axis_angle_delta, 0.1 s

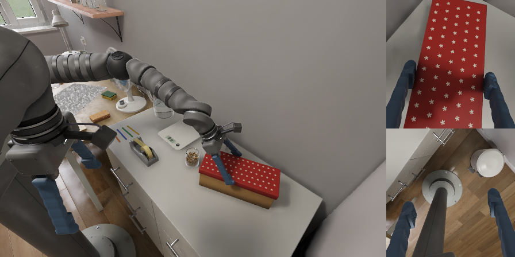R 354 -217 315, 0 0 -100, -11 -99 0, 124. L 767 -61 109, 52 -27 -81, -54 -84 -6, 116. Camera 524 -462 657, 16 75 -64, 98 -19 2

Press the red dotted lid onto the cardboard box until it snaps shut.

right position: 0.0 0.0 0.0
left position: -0.1 0.2 -0.6; rotation: -0.89 -0.45 0.00 1.3; gripper: 11.2
